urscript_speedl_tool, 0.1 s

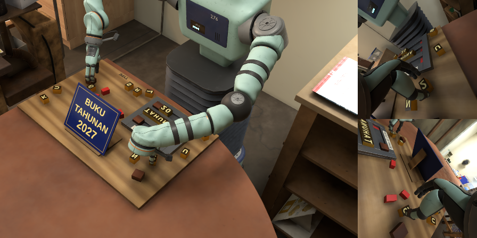R -244 932 1133, 0 100 0, -18 0 -98, 42, tips 13 12 105, 17 67 106, 4 67 105. L 2 977 795, 0 100 1, -20 1 -98, 42, tips 13 -12 105, 18 -67 106, 4 -67 105. Base. Camera 1771, 6 71 70, 100 -9 0

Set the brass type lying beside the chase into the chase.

speedl(in_tool([0.000, 0.000, 0.000, 0.00, 0.00, 0.00]), a=5) # right
rq_move(120) # right
set_thumb([0.000, 0.000, 0.000]) # right
set_index([0.000, 0.000, 0.000]) # right
set_middle([0.000, 0.000, 0.000]) # right
speedl(in_tool([0.000, 0.002, 0.007, 0.00, 0.00, 0.00]), a=5) # left
rq_move(124) # left
set_thumb([-0.001, -0.036, 0.000]) # left
set_index([0.000, 0.017, 0.000]) # left
set_middle([0.000, 0.020, 0.000]) # left
set_base([0.000, 0.000, 0.00])
